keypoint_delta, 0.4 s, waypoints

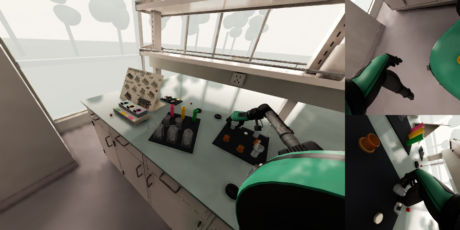R 439 462 621, 19 90 38, -89 0 45, 28, tips 15 24 125, 24 67 126, 7 67 126, -10 40 67, -21 39 60. L -311 924 -182, -7 98 -20, 47 -14 -87, 96, tips 15 12 123, 21 -106 124, 4 -106 125, -13 -107 122, -28 -104 102. Base. Head -32 28. Camera 1343, 3 54 84, 100 -5 0

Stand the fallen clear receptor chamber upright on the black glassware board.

R500495500484501509517501492t502521494i499490497m499491496r500500495l501501495 B500500500
